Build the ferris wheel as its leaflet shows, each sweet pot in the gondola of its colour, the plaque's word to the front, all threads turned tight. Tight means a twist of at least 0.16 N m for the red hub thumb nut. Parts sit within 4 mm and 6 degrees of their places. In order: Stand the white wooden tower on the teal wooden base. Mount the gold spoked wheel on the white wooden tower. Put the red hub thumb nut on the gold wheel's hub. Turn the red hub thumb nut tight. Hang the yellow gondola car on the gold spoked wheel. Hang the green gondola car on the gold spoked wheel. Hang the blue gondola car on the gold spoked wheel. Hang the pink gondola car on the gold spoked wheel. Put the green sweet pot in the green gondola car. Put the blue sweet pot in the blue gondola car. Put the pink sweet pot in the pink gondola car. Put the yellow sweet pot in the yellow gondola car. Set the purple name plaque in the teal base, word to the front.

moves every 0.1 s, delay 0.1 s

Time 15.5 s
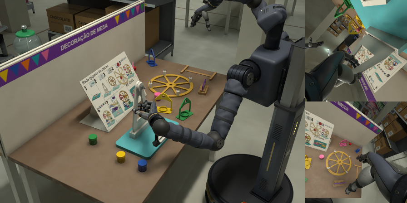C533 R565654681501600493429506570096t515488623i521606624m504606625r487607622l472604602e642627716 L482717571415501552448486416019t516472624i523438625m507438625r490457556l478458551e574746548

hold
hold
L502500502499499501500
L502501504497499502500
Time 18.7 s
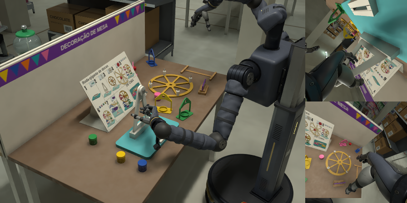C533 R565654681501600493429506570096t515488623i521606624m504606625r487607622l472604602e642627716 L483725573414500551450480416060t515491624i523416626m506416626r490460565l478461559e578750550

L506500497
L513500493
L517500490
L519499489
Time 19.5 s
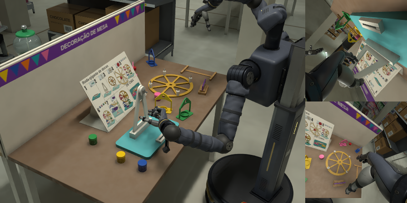C533 R565654681501600493429506570096t515488623i521606624m504606625r487607622l472604602e642627716 L495724568415503552448480417060t515491624i523416626m506416626r490460566l479461560e586751548

L528484524495508487500e505490483
L527482532494509485500
L525482537495509484500
L522483540496509484500
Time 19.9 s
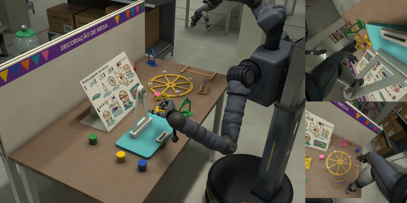C533 R565654681501600493429506570096t515488623i521606624m504606625r487607622l472604602e642627716 L507719577423523560437485424060t515491624i523416626m506416626r490460566l479461560e588747542

L519484541496509484500
L517485542496508483500
L515486544497507483500
L513488546497507483500e474478492
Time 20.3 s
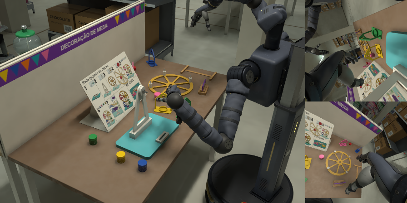C533 R565654681501600493429506570096t515488623i521606624m504606625r487607622l472604602e642627716 L516713595439544566426497433060t515491624i523416626m506416626r490460566l479461560e581741537

L511489547498506482500e471475494
L509490548499505482500e469475497
L507492550499504482500
L506494551499503482500
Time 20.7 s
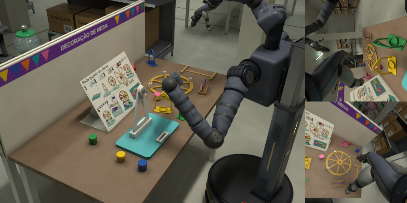C533 R565654681501600493429506570096t515488623i521606624m504606625r487607622l472604602e642627716 L522709616459561568422515440060t515491624i523416626m506416626r490460566l479461560e568730534

L504496553499502482500
L503498554500500482500
L501500549500499484500e470462507
L500502540499498488500e475459505
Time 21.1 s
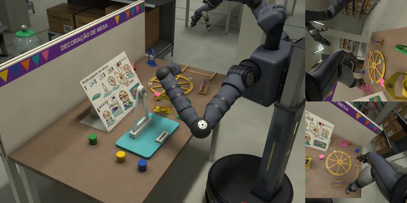C533 R565654681501600493429506570096t515488623i521606624m504606625r487607622l472604602e643627716 L525708638480571568427535442060t515491624i523416626m506416626r490460566l479461560e553716536

L499503534499496490500e480469508
L499504533499496490500e482490516
L498506536499495490500e482513528
L498508539498494490500e483524535
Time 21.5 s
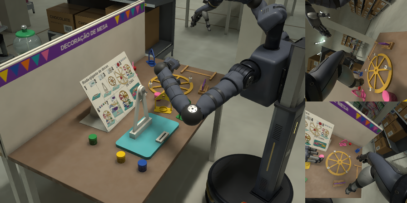C533 R565654681501600493429506570096t515488623i521606624m504606625r487607622l472604602e642627716 L525710654491576564437545437060t515491624i523416626m506416626r490460566l479461560e543703541

L499511544496493490500
L500514549494491490500
L500517550491489490500
L500520548489488491500
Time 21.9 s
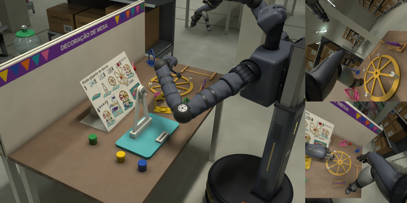C533 R565654681501600493429506570096t515488623i521606624m504606625r487607622l472604602e642627716 L525715672497581558451550428060t515491624i523416626m506416626r490460566l479461560e536712557

L501522545488488493500
L501523541487489495500
L502524537486489496500
L503525533485490497500
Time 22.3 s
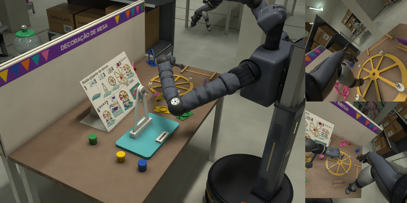C533 R565654681501600493429506570096t515488623i521606624m504606625r487607622l472604602e642627716 L526725690499591541470539413060t515491624i523416626m506416626r490460566l479461560e530715576

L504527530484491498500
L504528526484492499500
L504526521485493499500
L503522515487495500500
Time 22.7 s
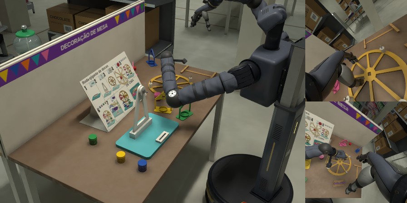C533 R565654681501600493429506570096t515488623i521606624m504606625r487607622l472604602e643627716 L527737702500598519484518403060t515491624i523416626m506416626r490460566l479461560e529716594

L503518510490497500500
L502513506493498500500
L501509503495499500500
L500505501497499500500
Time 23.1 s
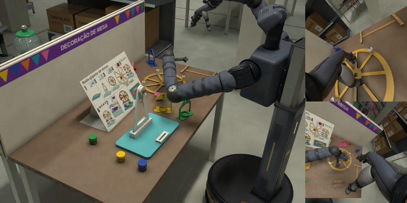C533 R565654681501600493429506570096t515488623i521606624m504606625r487607622l472604602e642627716 L528746706500600503490503401060t515491624i523416626m506416626r490460566l479461560e530716604

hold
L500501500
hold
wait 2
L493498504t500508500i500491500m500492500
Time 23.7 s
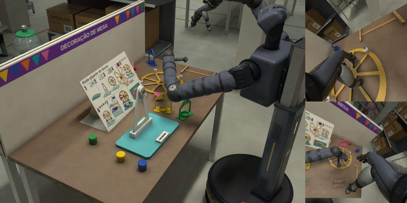C533 R565654681501600493429506570096t515488623i521606624m504606625r487607622l472604602e642627716 L528747706500600500490500400060t515491624i523416626m506416626r490460566l479461560e530716606

L484495508t500516500i500486500m500484499
L477491512i500486500
L474490514
L475494512
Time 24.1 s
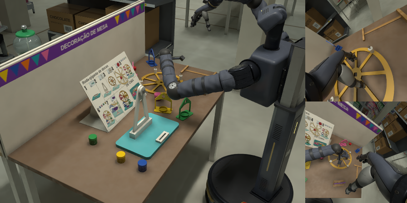C533 R565654681501600493429506570096t515488623i521606624m504606625r487607622l472604602e643627716 L522745709500600500490500400087t515504625i523403626m506402625r490460566l479461560e530714610

L480500510
L488505506
L495507503
L498507501
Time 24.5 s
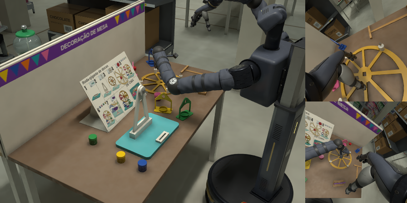C533 R565654681501600493429506570096t515488623i521606624m504606625r487607622l472604602e643627716 L513745714501600500490500400092t515507624i523400626m506400625r490460566l479461560e531711616

L500505500
hold
L500501500
hold
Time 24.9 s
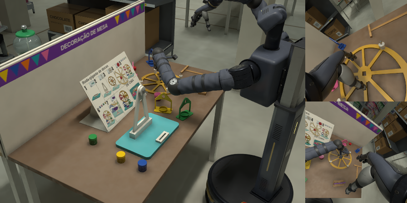C533 R565654681501600493429506570096t515488623i521606624m504606625r487607622l472604602e642627716 L513747714500600500490500400092t515507624i523400626m506400625r490460566l479461560e531712616

hold
L501503500t500501500i500499500m500499501
L501507500
L500513500m500499500
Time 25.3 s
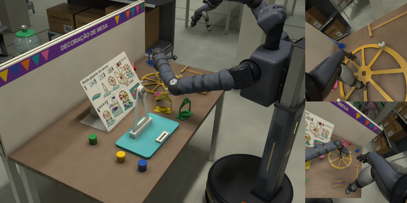C533 R565654681501600493429506570096t515488623i521606624m504606625r487607622l472604602e643627716 L513748714500600500490500400092t515507624i523400626m506399625r490460566l479461560e531712616

L500517500
L500518500
L500517499
L500515499
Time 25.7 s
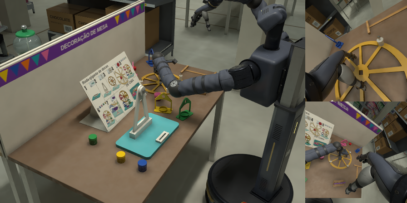C533 R565654681501600493429506570096t515488623i521606624m504606625r487607622l472604602e643627716 L513755714500600500490500400094t515508624i523399626m506398625r490460566l479461560e532715616

L500511500
L500506500
L500503500
L500502500500499500500
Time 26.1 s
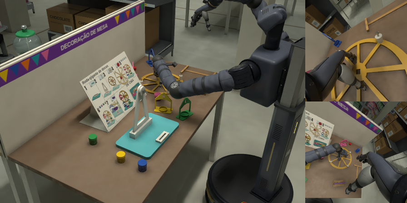C533 R565654681501600493429506570096t515488623i521606624m504606625r487607622l472604602e643627716 L513759714500600500490500400094t515508624i523399626m506399625r490460566l479461560e533717616

hold
hold
Lt500496500i500503500m500505501
Lt500489500i500511500m500513501
Lt500489500
